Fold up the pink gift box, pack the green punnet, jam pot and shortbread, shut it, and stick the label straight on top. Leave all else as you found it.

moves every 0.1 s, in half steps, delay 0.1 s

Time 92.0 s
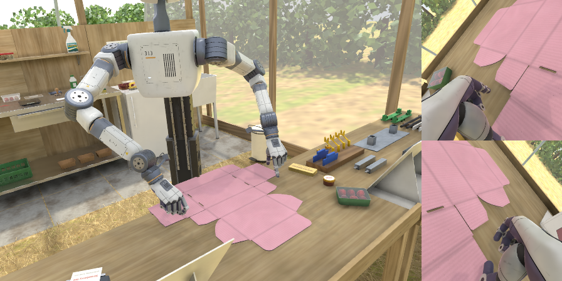C522 R458661475495600502587505450024t516520606i516574608m506543574r490540566l478539560e376564512 L561660550499600505479494598070t515513623i515399625m507457574r490460566l479461559e551564639

R492500500 L496498492500502500500 B500500505
R488500500500504500500 L496500490500502500500 B500500506
R486500498 L496500488500504500500 B500500507
R484500498500504500500 L496500486500504500500 B501500509
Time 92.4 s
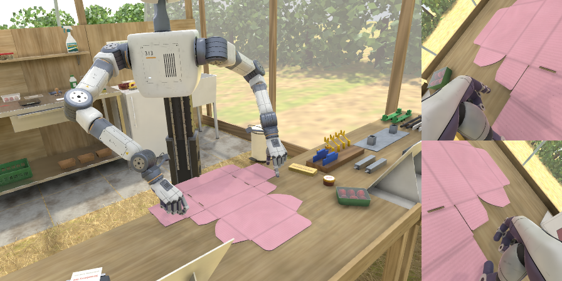C522 R458660475495600502587505450024t516520606i516574608m506543574r490540566l478539560e376565511 L561660550499600505479495598070t515513623i515399625m507457574r490460566l479461559e551565639

R482500498500504500500 L494500482500504500500 B501499510
R482500500500504500500 L491500480500504500500 B500499511
R478500501500506500500 L489500480500506500500 B500500512
R476500501500506500500 L491500480500506500500 B500500514
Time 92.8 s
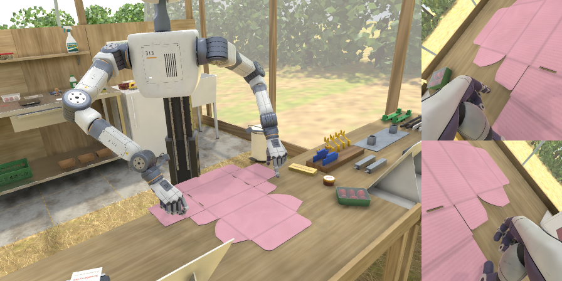C522 R458661474495600502587505450024t516520606i516574608m506543574r490540566l478539560e375565510 L561660550499600505479494598070t515513623i515399625m507457574r490460566l479461559e551566640

R476500501500506500500 L491502476500506500500 B500499515
R472500501500506500500 L489500474500506500500 B501499516
R468500499500508500500 L487498474500508500500 B501500516
R468502499502508500500e474496507 L487498472500508500500 B500500518
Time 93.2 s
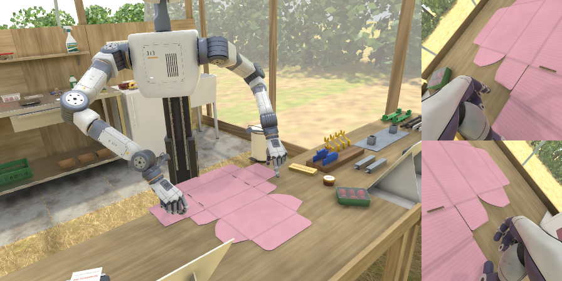C522 R458660475495600502587505450024t516520606i516574608m506543574r490540566l478539560e374566508 L561661550499600505479494598070t515513623i515399625m507457574r490460566l479461559e552568642

R468500499500508500500e472496507 L487500470500508500500 B500499519
R466498499500508500500 L487502470500508500500 B501499520
R464500501500508500500 L485500468500508500500 B501499520
R462502497500508500500 L485500466500508500500 B500499520
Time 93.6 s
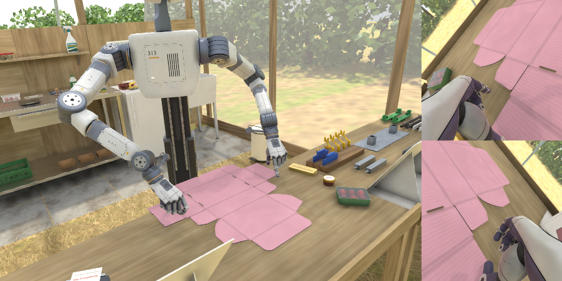C522 R458660475495600502587505450024t516520606i516574608m506543574r490540566l478539560e373566505 L561660550499600505479495598070t515513623i515399625m507457574r490460566l479461559e552571643

R462502499500508500500 L485500464500510500500 B500499521
R460500501500510500500 L485500464500510500500 B501500522
R460500501500510500500 L485500464500510500500 B501500523
R460500497500510500500 L485500460500510500500 B500499524
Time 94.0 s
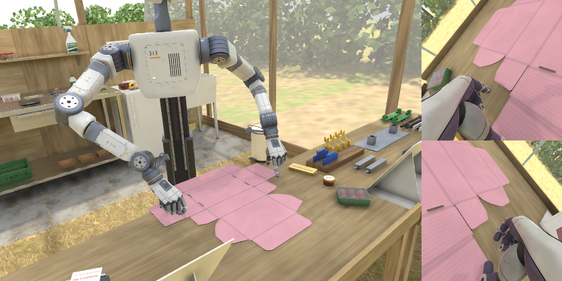C522 R457661475496600502587505450024t516520606i516574608m506543574r490540566l478539560e371566502 L561660550499600506479494598070t515513623i515399625m507457574r490460566l479461559e552574644

R458500499500510500500 L483500462500510500500 B500499524
R456500501500510500500 L481498463500510500500 B501499524
R454500499500512500500 L481500461500510500500 B501499525
R456500499500512500500 L483500458500510500500 B500499526
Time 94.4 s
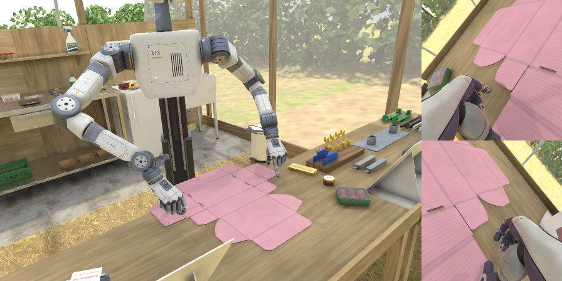C522 R457660475496600502587505450024t516520606i516574608m506543574r490540566l478539560e370567500 L561660550499600506479494598070t515513623i515399625m507457574r490460566l479461559e552577646

R456500499500510500500 L483500458498512500500 B500499526
R456500499500510500500e464494513 L483500460498512500500 B501499525
R454500499500510500500 L483500460500510500500 B501499525
R456502499500510500500 L481500459500510500500 B500499525
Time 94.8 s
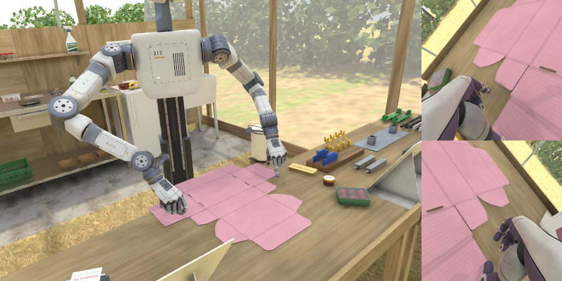C522 R457660475496600502587505450024t516520606i516574608m506543574r490540566l478539560e369567497 L561660550499600505479495598070t515513623i515399625m507457574r490460566l479461559e551581648

R456502501502512500500 L481500459500512500500 B500499526
R456500499500512500500 L483500462500512500500 B501499525
R454500499500510500500 L483500460500510500500 B501499525
R456500497500510500500 L483500458500510500500 B500499525
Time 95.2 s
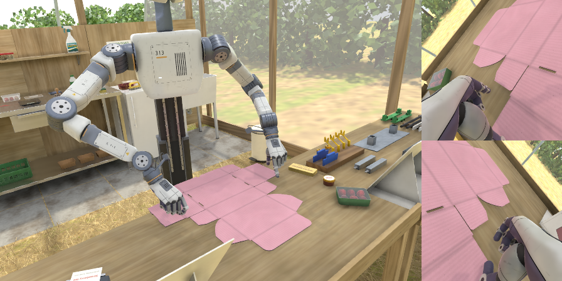C522 R457660475496600503586505450024t516520606i516574608m506543574r490540566l478539560e368567494 L561660550499600505480495598070t515513623i515399625m507457574r490460566l479461559e550584649

R458500499500510500500 L483500458500510500500 B500499525
R458500501500510500500 L483498462500510500500 B500499524
R458500499500510500500 L483500462500510500500 B500499524
R458500499500510500500 L485500464500510500500 B500499523
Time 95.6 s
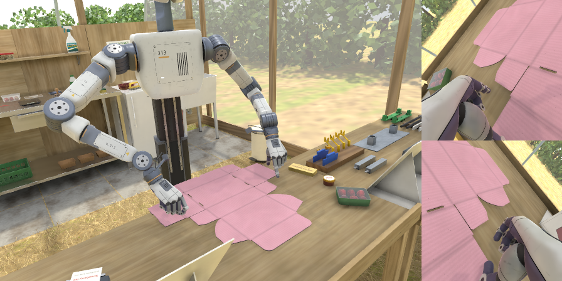C522 R457661475496600502587505450024t516520606i516574608m506543574r490540566l478539560e368567491 L561660550499600505479495598070t515513623i515399625m507457574r490460566l479461559e549588650

R460500499500510500500 L485500462500510500500 B500499523
R462500499500510500500 L485500464500510500500 B501499522
R462500499500510502500e474490509 L485500464500508500500 B501499521
R464500497500508500500 L487500466500508500500 B500499521
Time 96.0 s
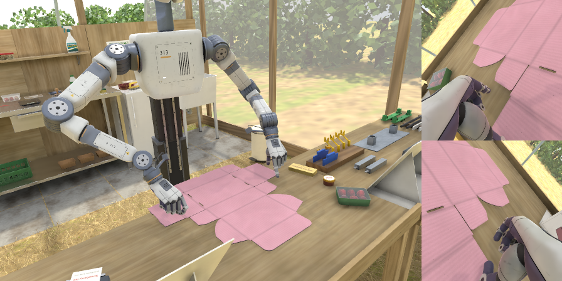C522 R457660475496600502586505450024t516520606i516574608m506543574r490540566l478539560e368567489 L561660550499600505480495598070t515513623i515399625m507457574r490460566l479461559e547591650

R466500499500508500500 L487500468500508500500 B499499520
R466500499500508500500 L485500470500508502500 B500499519
R468500501500508500500 L485500472498508500500 B501499518
R472500497500506500500 L489500470500508500500 B500500517
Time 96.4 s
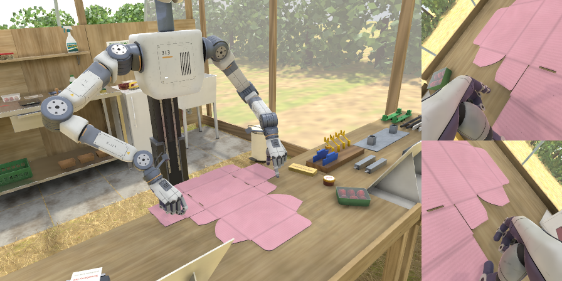C522 R457660475496600502586505450024t516520606i516574608m506543574r490540566l478539560e369565486 L561660550499600506479494598070t515513623i515399625m507457574r490460566l479461559e545594650

R474502499500506500500 L489500472500506500500 B500500516
R474500499500506500500 L491498476500506500500 B500499515
R476500501500506500500 L491500480500506500500 B500499514
R476500499500506500500 L491500478500506500500 B500499513
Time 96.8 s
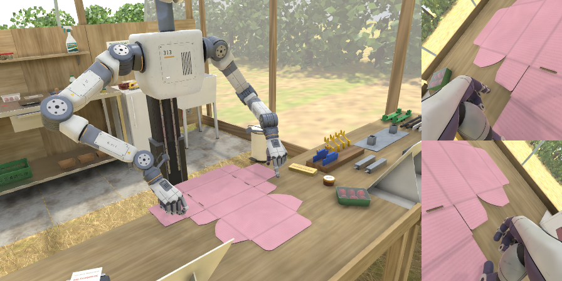C522 R457661474496600502586505450024t516520606i516574608m506543574r490540566l478539560e370564484 L561660550499600505479495598070t515513623i515399625m507457574r490460566l479461559e543596650

R478500499500506500500 L491500480500504500500 B500500512
R482500498 L492500482500504500500 B500500510
R484500500500504500500 L494500486500504500500 B500500509
R486500500 L496500488500504500500 B500499508
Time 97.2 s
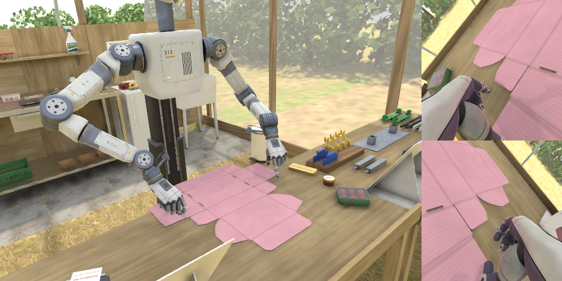C522 R457661474496600502586505450024t516520606i516574608m506543574r490540566l478539560e370563483 L561660550499600505479494598070t515513623i515399625m507457574r490460566l479461559e541597650

R488500500500504500500 L496500490 B500500507
R490500498 L496500490500502500500 B500500506
R494500498 L498500492 B500500504
R496500500 L500500496500502500500 B500500503
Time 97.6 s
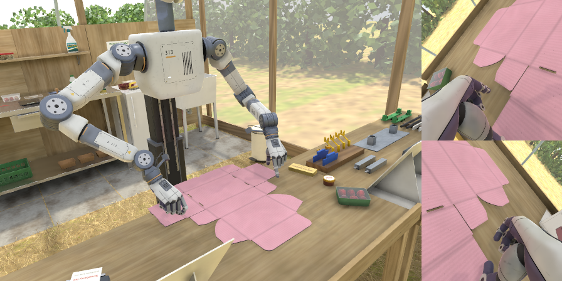C522 R457661474496600502586505450024t516520606i516574608m506543574r490540566l478539560e370563482 L561660550499600506479494598070t515513623i515399625m507457574r490460566l479461559e541598650

L498500498
L500500498
hold
hold
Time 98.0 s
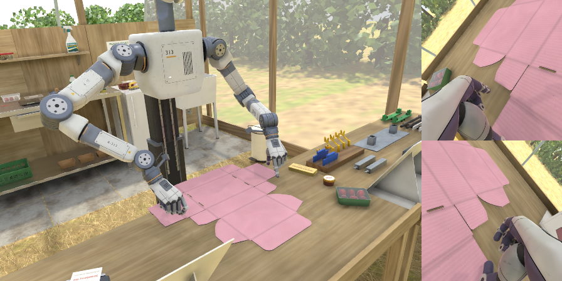C522 R457660475496600502587505450024t516520606i516574608m506543574r490540566l478539560e371562482 L561660550499600506480494598070t515513623i515399625m507457574r490460566l479461559e541598650

hold
Le490508498
Le466522493
Le444532488
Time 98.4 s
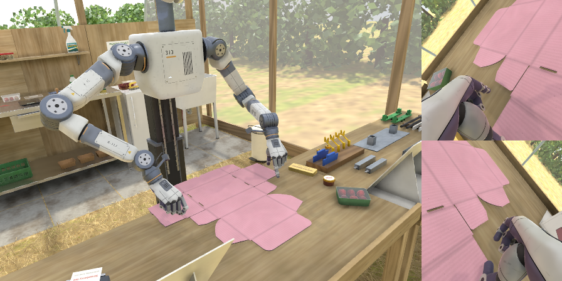C522 R457661475496600502587505450024t516520606i516574608m506543574r490540566l478539560e371563482 L561660550499600505479494598070t515513623i515399625m507457574r490460566l479461559e540599650

Le433536482
Le431536476
Le431536472
Le445526475
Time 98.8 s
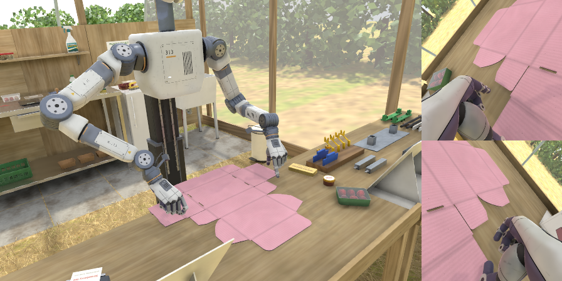C522 R457660475496600502587505450024t516520606i516574608m506543574r490540566l478539560e371562482 L561660550499600505480495598070t515513623i515399625m507457574r490460566l479461559e528605647

hold
hold
hold
hold
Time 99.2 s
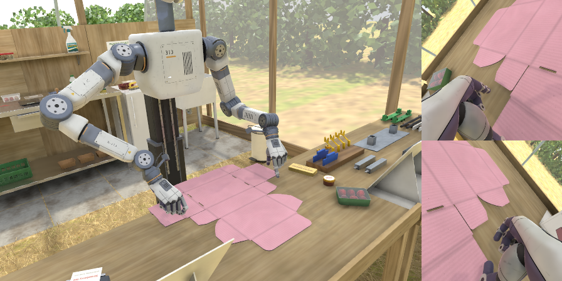C522 R457660475496600502587505450024t516520606i516574608m506543574r490540566l478539560e371562482 L561661550499600506480494598070t515513623i515399625m507457574r490460566l479461559e521609643

Re510488488
Re517480482
Re517476480
Re519480481
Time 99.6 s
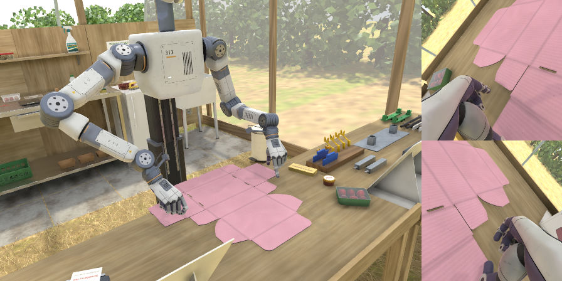C522 R457660475496600502587505450024t516520606i516574608m506543574r490540566l478539560e372561480 L561660550499600506480494598070t515513623i515399625m507457574r490460566l479461559e521609643

Re518482484
hold
hold
hold
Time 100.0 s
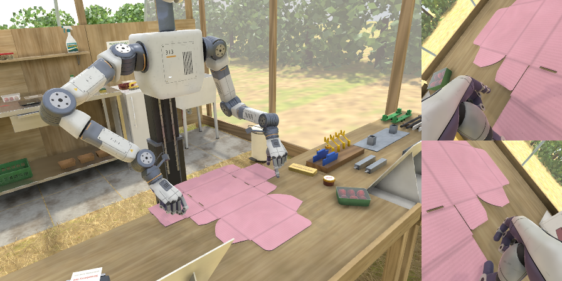C522 R457660474496600502587505450024t516520606i516574608m506543574r490540566l478539560e375557477 L561660550499600506480494598070t515513623i515399625m507457574r490460566l479461559e521609643

R508500500500490498500 L476500489500516500500
R518502500500478494500 L451502479498530500500
R522502497500472494500 L439502474498538500500
R522502497500472494500 L437502472498538502500
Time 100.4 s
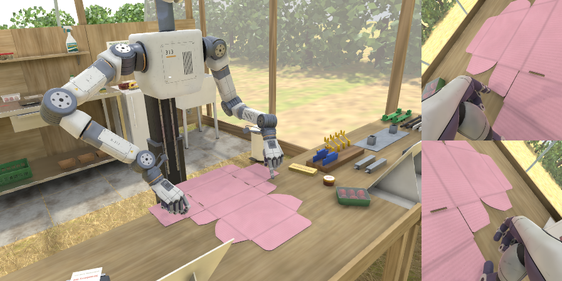C522 R459661475498600502591503459024t516520606i516574608m506543574r490540566l478539560e376557477 L555661547500600505492495600070t515513623i516399625m507457574r490460566l479461559e523608643

R522500497500472494500 L437502472498538502500e514502486
R522502497500472492500 L437504474496538502500e512504482
R522502497500472492500 L437504474496538502500e511504480
R522502497500472492500 L439502474498538502500e515502476
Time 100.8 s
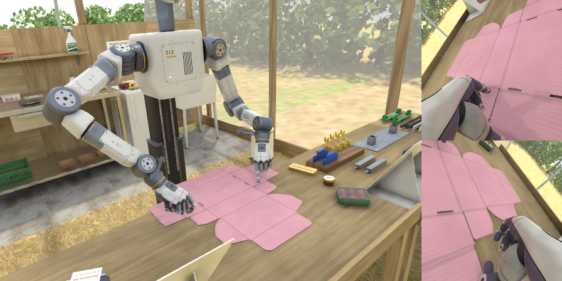C522 R464661474502600502597498477024t516520606i516574608m506543574r490540566l478539560e380556475 L542661541500600503519497598070t515513623i516399625m507457574r490460566l479461559e525608641

R522500497500472494500 L439500472498540502500e515502472
R522502497500472494500 L439502472498538502500
R524502499500472494500 L439502474498538502500
R522502499498472494500 L439502474498538500500
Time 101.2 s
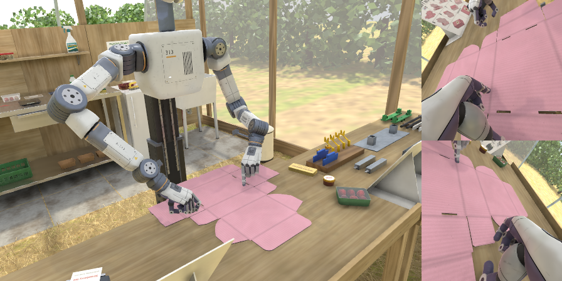C522 R469661474507600502600493497024t516520606i516574608m506543574r490540566l478539560e386554472 L530662535500600502545498589070t515513623i516399625m507457574r490460566l479461559e528609635

R520502497500472494500 L439502472496538500500
R522502497500472492500 L439504474496538502500
R522502497500472492500 L451512479498530502500
R522502499500472494500 L468522487500520502500
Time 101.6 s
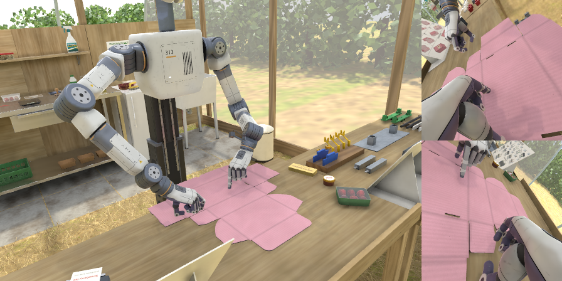C522 R474662473511599503598489517024t516520606i516574608m506543574r490540566l478539560e394553470 L518662530500600500567500574070t515513623i516399625m507457574r490460566l479461559e530610628

R522502497500472494500 L484534492
R522502497500474494500 L494540498
R514500498500484496500 L500528500500500500500
Lt500498501i499495498
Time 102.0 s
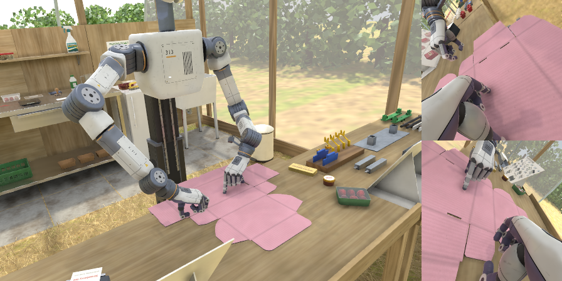C522 R478662473514599506592485535024t516520606i516574608m506543574r490540566l478539560e401554468 L515667528499600499572501570071t515514622i516399625m507457574r490460566l479461559e529610623

Li499494498
Lt500497501i500493498
R502502498 Li500492497
Lt500497501
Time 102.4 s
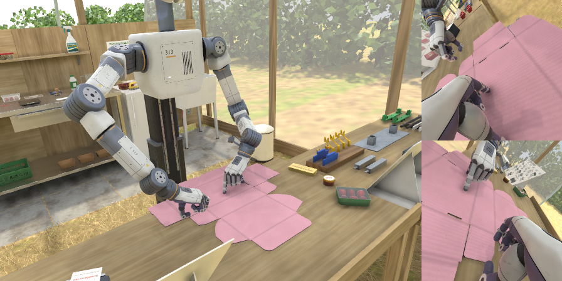C522 R478662473515599506592484536024t516520606i516574608m506543574r490540566l478539560e402554468 L515667528499600499572501570072t515514622i515398625m507457574r490460566l479461559e530610623

Lt500497501i500492497
R502502496 Lt500497501
Lt500496501i500492497
R504502496 Lt501495502
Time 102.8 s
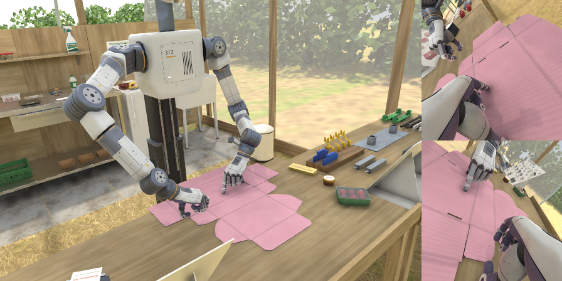C522 R478662473515599506592484536024t516520606i516574608m506543574r490540566l478539560e402554468 L515668528500600500572500570075t515515622i515392623m507457574r490460566l479461559e530611623

Li501498499
R502502498 Lt501494502
Li501500500
R502512498 Lt500494502i500501501
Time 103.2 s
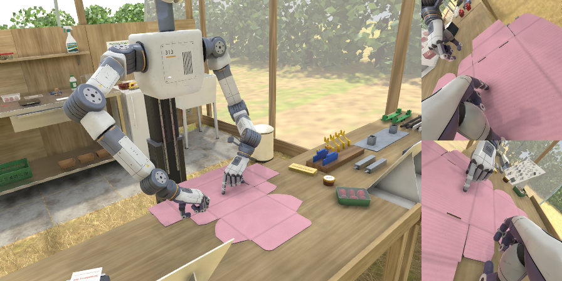C522 R478662473515599506592484536024t516520606i516574608m506543574r490540566l478539560e402554468 L515668528500600500572499570075t515514622i515390622m507457574r490460566l479461559e529611623

R504528500 Lt500493502
R506542502 Li500502501
R506548502 Li500502501
R504540500 Lt500492502i500503501
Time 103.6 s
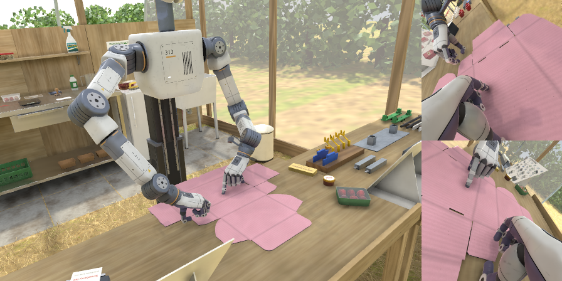C522 R479668473515599506592484536024t516520606i516574608m506543574r490540566l478539560e404558469 L515668528500600500572500570075t515514622i515392623m507457574r490460566l479461559e529611623

R502522500
R510510506
R526510515t500499501 Lt501491503i501504502
R531508519 Li501505502
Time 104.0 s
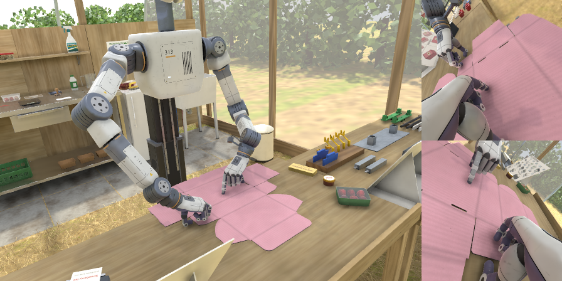C522 R480671474514599505592485535024t516520606i516574608m506543574r490540566l478539560e405562471 L514668528500600500572500570075t514514622i515391622m507457574r490460566l479461559e529610623

R520508513 Lt501490503
R516502512 Li501505502
R514486512 Lt501489503
R516470514t502502500 Lt501488503
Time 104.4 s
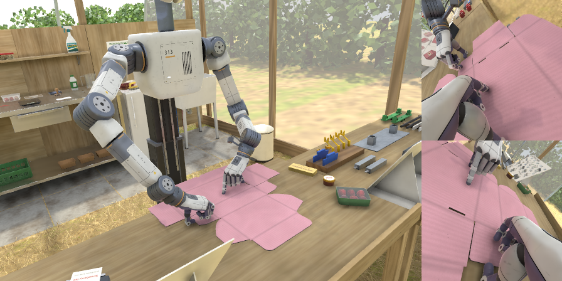C522 R482670475514599505592486535027t515517607i516574608m506543574r490540566l478539560e407561470 L514667528500600499572500570075t515515622i515394624m507457574r490460566l479461559e529611623

R518458514t503503499 Lt501487504
R523452519t504504498 Lt500486504
R533446525t504506498
R545450537t505507497 Lt500485504
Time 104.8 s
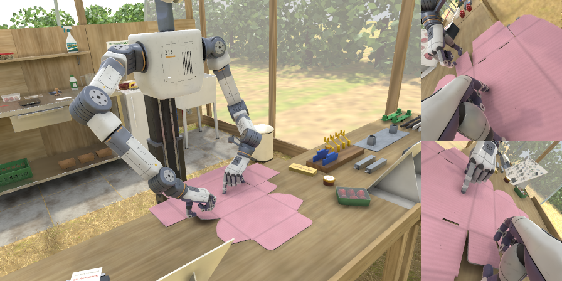C522 R484662477514599505592485536028t514516608i516574608m506543574r490540566l478539560e406556468 L515667528500600499572500570075t516515622i515394624m507457574r490460566l479461559e530611623

R559464546
R570488554t506507498
R576514560 Lt499486504i502502501
R576542558
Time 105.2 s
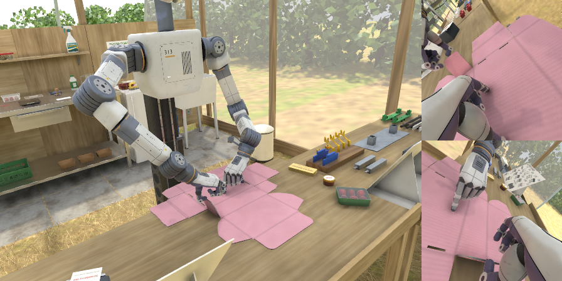C522 R495652484515599505592485536020t517524603i516574608m506543574r490540566l478539560e412548466 L515667529500600499572500570072t515513623i514395624m507457574r490460566l479461559e530610623

R563562548t504495503 Lt500487503
R557554534t501496502 L500518500
R541552529t499497502
R520522515t497497501 Lt497487503
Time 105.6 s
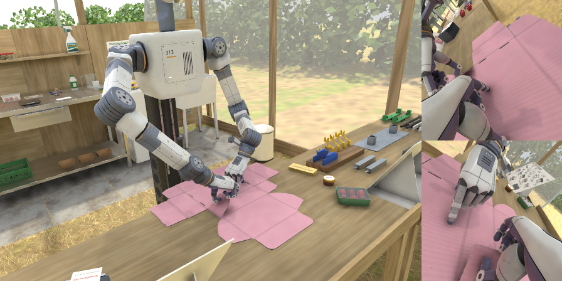C522 R507663494514599506592485536022t521522606i516574608m506543574r490540566l478539560e424558470 L515667528500600500571500570072t517513623i516395624m507457574r490460566l479461559e530611623

R496464494t497498501 Lt497488503i501502501
R469420473t497498500 Lt497489503
R447412467t497499500
R438434486500508498500 Lt497490502
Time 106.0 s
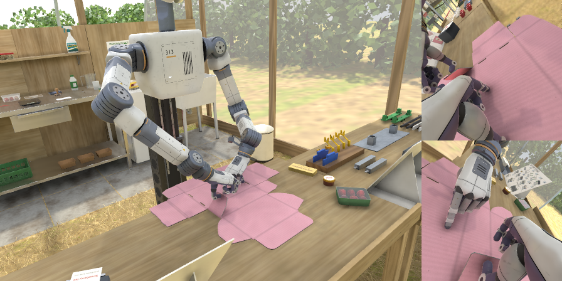C522 R505655493515599505592485535025t517519606i516574608m506543574r490540566l478539560e423555469 L515667528500600500571500570072t516513623i515395624m507457574r490460566l479461559e530611623

R440464518502522494500
R445486544502534490500t500501500 Lt497489502i501501500
R445494552502538490500
R445494550500538490500e377578555 Lt497490502
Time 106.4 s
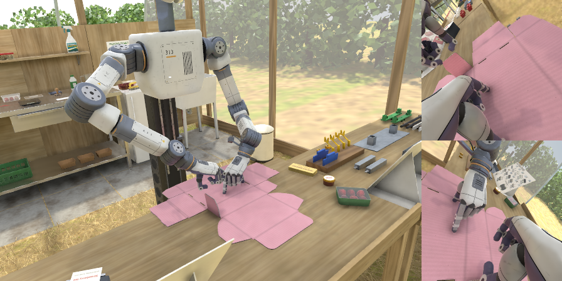C522 R493647497520598503596480520025t516519606i516574608m506543574r490540566l478539560e402553468 L515667528500600500571501570073t516514622i515396624m507457574r490460566l479461559e529611623

R443494550500538490500e388568563 Lt496492502i501500500
R445494548500536488500 Lt496493501i501499500
R445494550500536488500
R457496539500530492500
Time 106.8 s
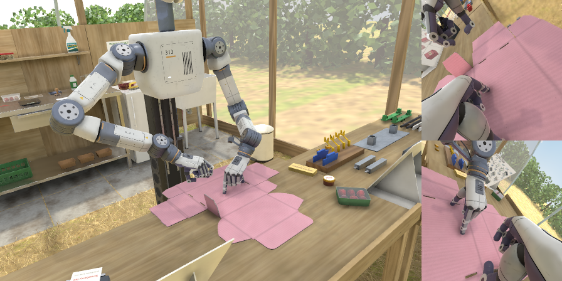C522 R482646507527596497596473495024t516520606i516574608m506543574r490540566l478539560e379567480 L515667528500600499571501570073t515514622i515395624m507457574r490460566l479461559e529611623

R479498521
R498502502500504498500
hold
R502504498502500500500 Lt496494501
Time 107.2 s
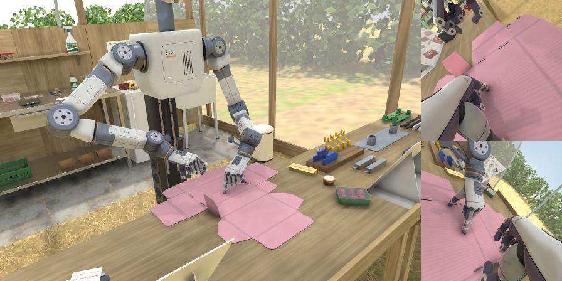C522 R478645511530595493594470485024t516520606i516574608m506543574r490540566l478539560e371572487 L515667529500600500571500570072t515513622i515394624m507457574r490460566l479461559e530611623

hold
hold
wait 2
Li502500501
R488500508500508498500
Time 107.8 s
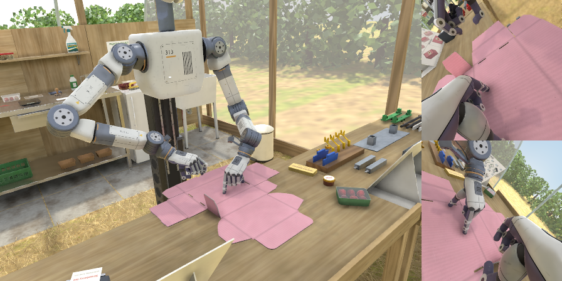C522 R478645511530595494594470485024t516520606i516574608m506543574r490540566l478539560e371572487 L515667529500600500571500570073t515513622i515394624m507457574r490460566l479461559e529611623

R469498529500522494500
R455502555500530490500e463532551
R456514575498532488500e474548561
R466528587496530488500e488564570
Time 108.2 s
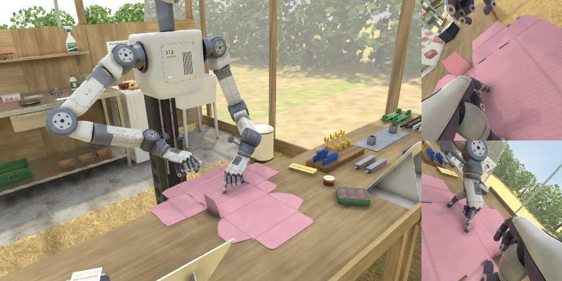C522 R471645518533594489589465471024t516520606i516574608m506543574r490540566l478539560e366575493 L515667529500600500571500570072t515513622i515395624m507457574r490460566l479461559e530611623

R473538595496528488500e498574584
R475542601494528488500e505574592
R473542605494526488500e509572598
R478554589494520490500e516560588
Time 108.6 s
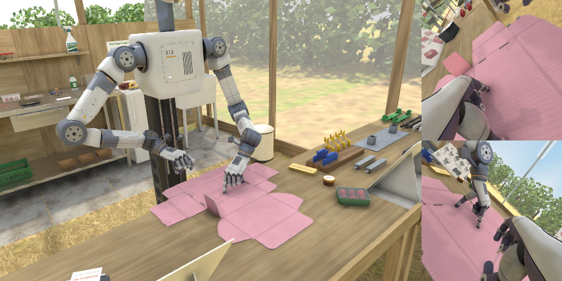C522 R465652538537590479578457455024t516520606i516574608m506543574r490540566l478539560e365589509 L515667529500600500571500570072t515513622i515395624m507457574r490460566l479461559e530611623

R488578560496512494500e524548565
R497590528e529536541
R506584506e531528523
R514560490
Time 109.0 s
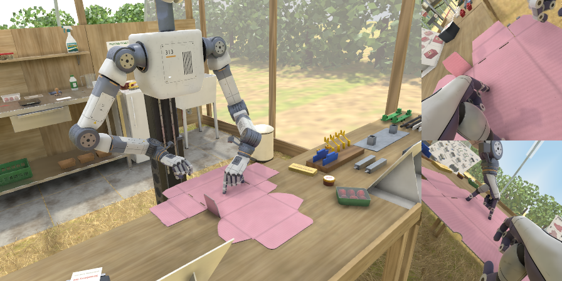C522 R463667549539588473573452451024t516520606i516574608m506543574r490540566l478539560e369599523 L515667529500600500571500570072t515513622i515395624m507457574r490460566l479461559e529611623

R525530473 Lt495494500
R525500471
R519478477
R512458484504500504500 Lt494494501
